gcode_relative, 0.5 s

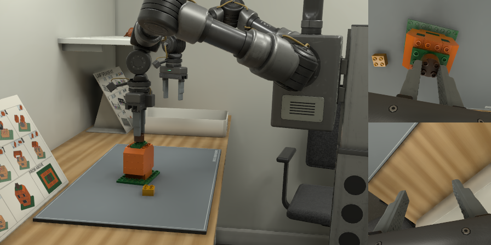R 589 -210 976, 0 0 -100, 95 -32 0, 67. L 509 278 939, 0 0 -100, 8 -100 0, 25. Base. Camera -65 1488 1242, 33 -92 -20, -94 -34 2

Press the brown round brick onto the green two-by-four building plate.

T2 G91 G1 X-0.3 Y0.8 Z-4.4 A0.0 B0.0 C0.2 S0.0
